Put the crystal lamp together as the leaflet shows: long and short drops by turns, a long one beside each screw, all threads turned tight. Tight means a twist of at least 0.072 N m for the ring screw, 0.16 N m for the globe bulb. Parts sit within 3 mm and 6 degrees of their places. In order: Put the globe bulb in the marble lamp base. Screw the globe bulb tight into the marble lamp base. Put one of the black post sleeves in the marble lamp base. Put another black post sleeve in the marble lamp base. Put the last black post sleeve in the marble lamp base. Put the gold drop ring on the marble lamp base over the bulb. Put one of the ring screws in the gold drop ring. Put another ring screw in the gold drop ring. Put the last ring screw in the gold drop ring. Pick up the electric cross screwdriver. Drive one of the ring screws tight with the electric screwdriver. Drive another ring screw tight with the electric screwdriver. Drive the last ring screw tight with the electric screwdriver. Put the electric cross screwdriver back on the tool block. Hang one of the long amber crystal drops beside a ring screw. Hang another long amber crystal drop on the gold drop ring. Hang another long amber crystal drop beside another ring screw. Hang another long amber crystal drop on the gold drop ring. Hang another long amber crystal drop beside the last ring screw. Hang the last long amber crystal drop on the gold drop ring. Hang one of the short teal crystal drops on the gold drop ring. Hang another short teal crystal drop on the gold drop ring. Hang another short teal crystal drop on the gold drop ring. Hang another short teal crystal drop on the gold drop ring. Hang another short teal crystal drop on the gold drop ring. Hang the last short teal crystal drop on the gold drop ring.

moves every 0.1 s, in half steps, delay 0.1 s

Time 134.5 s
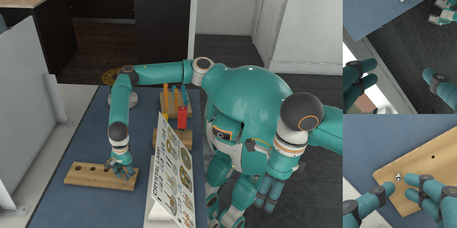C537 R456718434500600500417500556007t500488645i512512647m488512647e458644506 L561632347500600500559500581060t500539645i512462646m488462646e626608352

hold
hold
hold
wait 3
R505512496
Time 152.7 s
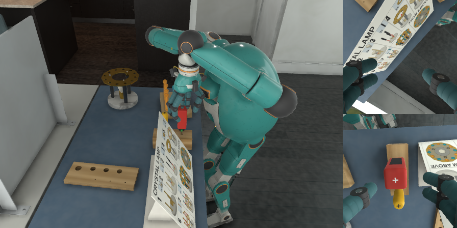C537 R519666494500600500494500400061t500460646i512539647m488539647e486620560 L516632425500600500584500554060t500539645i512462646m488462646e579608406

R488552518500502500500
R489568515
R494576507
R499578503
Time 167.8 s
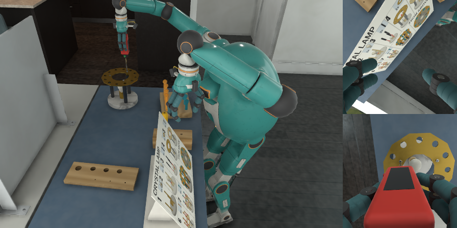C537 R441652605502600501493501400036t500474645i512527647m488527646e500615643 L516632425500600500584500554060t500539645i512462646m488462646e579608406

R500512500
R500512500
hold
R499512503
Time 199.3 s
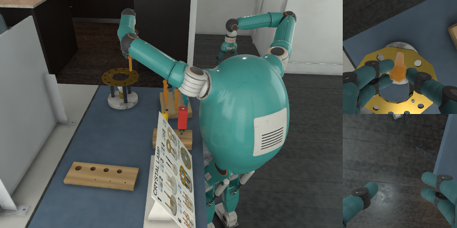C537 R588681610500600500401500489058t500462645i512537647m488536647e662617615 L447674609498600504586504450014t500515645i512485646m488484646e459622533

L500580500
L502560499
L502538499
hold
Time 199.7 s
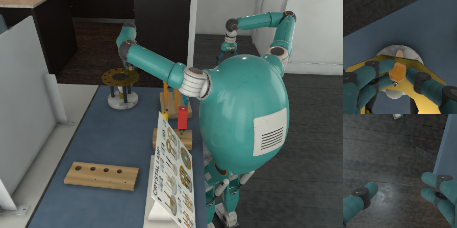C537 R588681610500600500401500489058t500462645i512537647m488536647e662617615 L447687609497600504587505450014t500515645i512485646m488483646e457628532

hold
hold
Lt500487494
Lt500494498i500505498m500506498
L503496501t500501500i500499500m500500501
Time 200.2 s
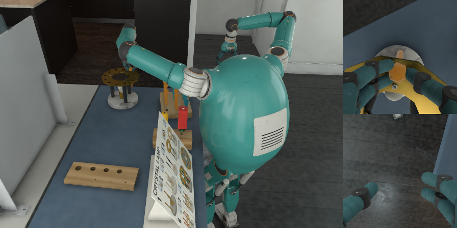C537 R588681610500600500401500489058t500462645i512537647m488536647e662617615 L447687609497600505587505450014t500515645i512484646m488483646e457628532

L507464497t500502500i500499500m500499500
L517432489t500503500i500498500m500498500
L545440467t500503500i500497500m500497499
L574476442497500499500t500507500i500493500m500494500
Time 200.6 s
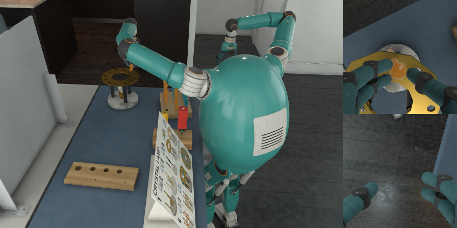C537 R588681610500600500401500489058t500462645i512537647m488536647e662616615 L452677605497600505586505450020t500518645i512482646m488480647e456623529

L586502431497500497500m500495500e479480444
L590510429t500505500e483482447
L590512429497500497500e487490458
L592512428496500495500e489494463
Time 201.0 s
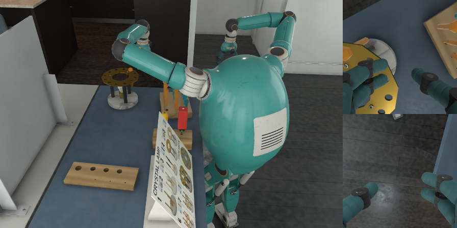C537 R588681610500600500401500489058t500462645i512537647m488536647e662617615 L471679590498600503586504449032t500525645i512476647m488476647e452619517

L592512428e494490470
L590514429497500497500e495494478
L589516432497500497500e499492487
L582528437497500497500
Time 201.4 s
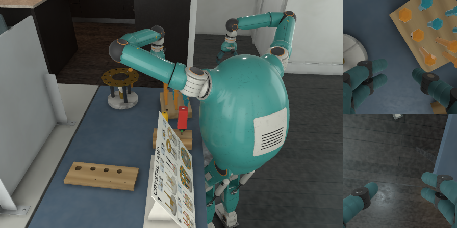C537 R588681610500600500401500489058t500462645i512537647m488536647e662617615 L491682574499600502586502449032t500525645i512476647m488476647e451617512

L554542459497500497500
L528556478
L510540492
hold
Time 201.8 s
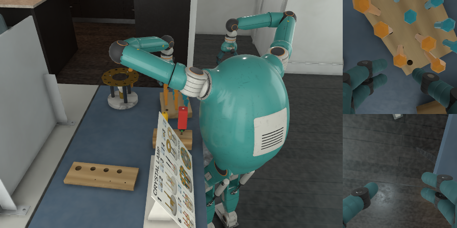C537 R588681610500600500401500489058t500462645i512537647m488536647e662617615 L499691568500600500586500450032t500525645i512476647m488476647e451620513

hold
hold
hold
L503524501
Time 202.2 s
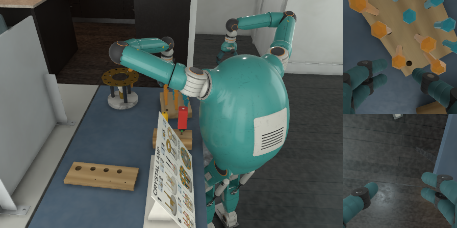C537 R588681610500600500401500489058t500462645i512537647m488536647e662616615 L499691568500600500586500450032t500525645i512476647m488476647e451620513

L504546500
L504542499
L499526498
L500514500
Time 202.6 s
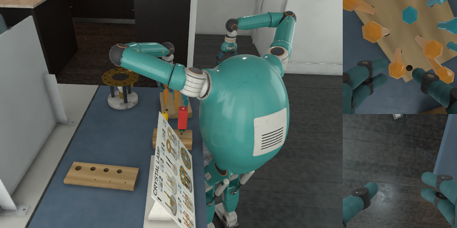C537 R588681610500600500401500489058t500462645i512537647m488536647e662617615 L499699568500600500586500450032t500525645i512476647m488476647e450624515

hold
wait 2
Lt500493501i500508500m500509500
Lt500498500i500502500m500502500
Lt500489497i500509498m500509498
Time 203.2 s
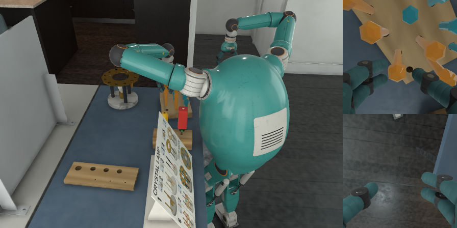C537 R588681610500600500401500489058t500462645i512537647m488536647e662616615 L499700568500600500586500450026t500522646i512479647m488479647e450625515

Lt500495500i500505500m500505500
hold
Lt500501501i500499500m500501500
Lt500490496i500507497m500508497
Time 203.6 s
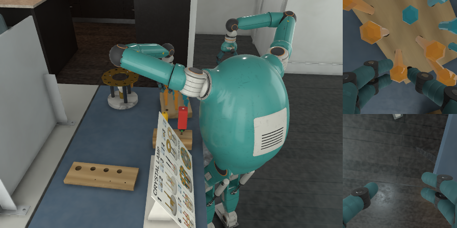C537 R588681610500600500401500489058t500462645i512537647m488536647e662616615 L499699568500600500586500450018t500518646i512483647m488483647e450625515

Lt500481490i500514494m500515493
L500496500t500479489i500516494m500516493
L500488500t500479490i500516494m500518493
L500464500t500478489i500517493m500519492e503476492
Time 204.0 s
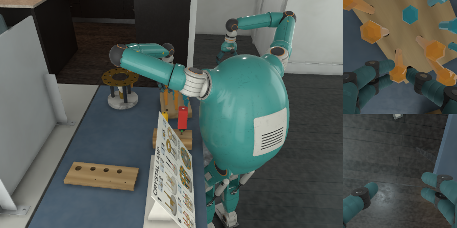C537 R588681610500600500401500489058t500462645i512537647m488536647e662617615 L499699568500600500586500450014t500515644i512486645m488484646e450624515

L498430501m500520492e507460486
L484406502i500516494
L458400504500498500500
L437406504
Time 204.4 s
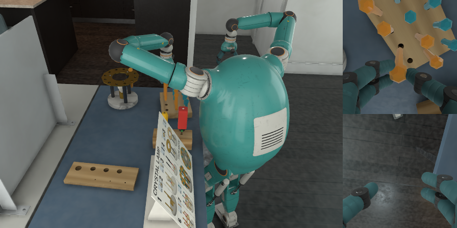C537 R588681610500600500401500489058t500462645i512537647m488536647e662617615 L495680569500600501587500450013t500515644i512486645m488484646e451616509

L424410505500498500500
L421414506498498501500
L417414508498496501500t500479490i500515494m500518492
L414422507e505484485
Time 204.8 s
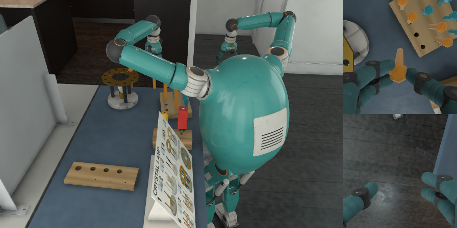C537 R588681610500600500401500489058t500462645i512537647m488536647e662617615 L478661570501600500587499451013t500515644i512486645m488484646e451613501

L408432507501496502500e504486490
L399450506e501494493
L389474508499496503500e500502504
L383486509499496503500e499504509
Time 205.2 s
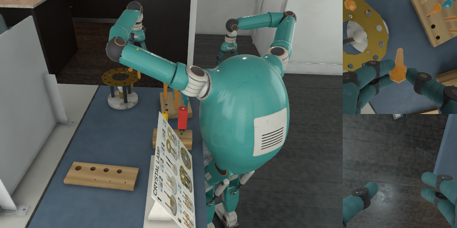C537 R588681610500600500401500489058t500462645i512537647m488536647e662616615 L456649571501600500589499454013t500515644i512486645m488484646e451611500

L382492507499496503500e500506515
L382492507501496502500
L383498509499496503500
L402514507
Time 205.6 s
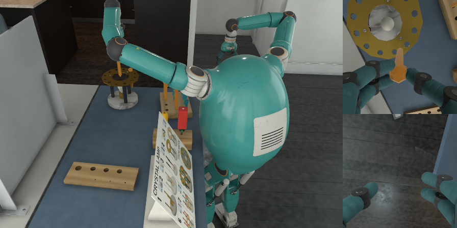C537 R588681610500600500401500489058t500462645i512537647m488536647e662617615 L430648572501600500590499456013t500515644i512486645m488484646e451613506

L439542505
L469546504
L489524500t500480490i500514494
hold
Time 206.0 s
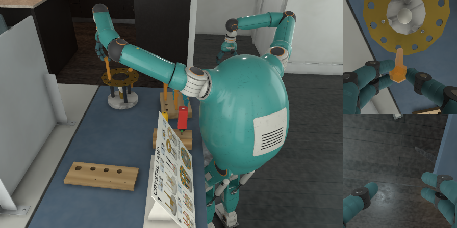C537 R588681610500600500401500489058t500462645i512537647m488536647e662617615 L421655573501600500590499457013t500515644i512486645m488484646e451616508

L501500502
hold
hold
hold
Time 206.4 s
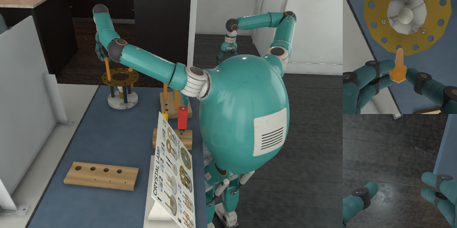C537 R588681610500600500401500489058t500462645i512537647m488536647e662617615 L421655573500600500590500457013t500515644i512486645m488484646e451616508

L502506499501498504500
L504514500505498507500
L502528499
L500542500
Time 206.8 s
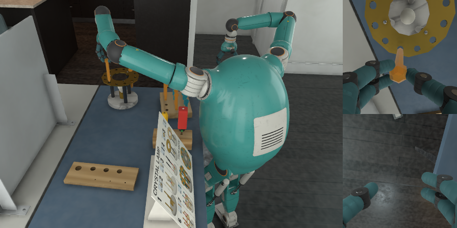C537 R588681610500600500401500489058t500462645i512537647m488536647e662617615 L422658573497600502590504458013t500515644i512486645m488484646e450617505

L500568500
L502586499
L500594500500502500500e492524490
L500590500e493522494
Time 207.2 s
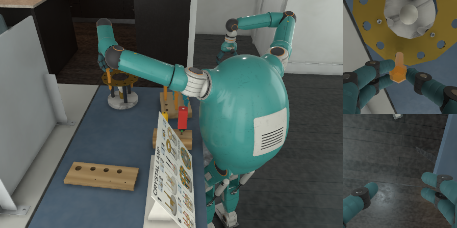C537 R588681610500600500401500489058t500462645i512537647m488536647e662617615 L421676573497600501590504457013t500515644i512486645m488484646e448622503

L502574499e494520496
L502552499e497514497
L502526499
hold
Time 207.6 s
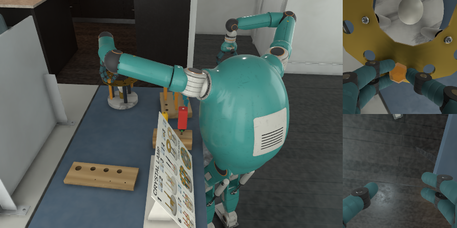C537 R588680610500600500401500489058t500462645i512537647m488536647e662616615 L421687573497600502590504457013t500515644i512486645m488484646e447625502

hold
Lt500479490i500515495m500520492
Lt500484493i500512496m500516494
Lt500495498i500504499m500506498
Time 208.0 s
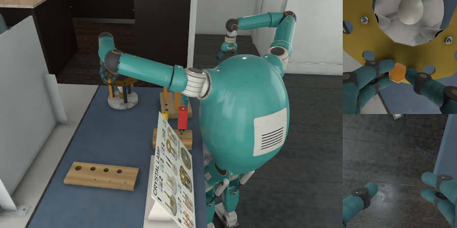C537 R588681610500600500401500489058t500462645i512537647m488536647e662616615 L421687573497600502590504457013t500514643i512485646m488483646e447625502

L502494499t500501500i500499500m500499500
L508462499t500502500i500498500m500498500
L523428497t500503500i500497500m500498500
L558438489t500504500i500497500m500497500
